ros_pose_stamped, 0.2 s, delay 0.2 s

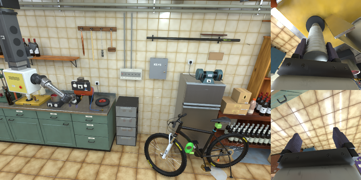R 302 -412 1069, 0 0 -100, 0 -100 0, 94. L 483 607 1110, 0 0 -100, 78 -62 0, 56. Base. Camera -1314 -1726 2157, 89 22 -39, 25 -97 2
right_pose: {position: {x: 0.3021, y: -0.4117, z: 1.0687}, orientation: {x: 1.000, y: 0.001, z: 0.000, w: 0.001}}
right_gripper: {position: 0.0940}
left_pose: {position: {x: 0.4833, y: 0.6074, z: 1.1096}, orientation: {x: 0.901, y: 0.434, z: 0.001, w: 0.001}}
left_gripper: {position: 0.0556}
base: {forward: 0.0000, left: 0.0000, turn_left: 0.000}

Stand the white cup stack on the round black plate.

right_pose: {position: {x: 0.3021, y: -0.4119, z: 1.0687}, orientation: {x: 1.000, y: 0.001, z: 0.000, w: 0.001}}
left_pose: {position: {x: 0.4833, y: 0.6075, z: 1.1096}, orientation: {x: 0.901, y: 0.434, z: 0.000, w: 0.001}}
left_gripper: {position: 0.0737}
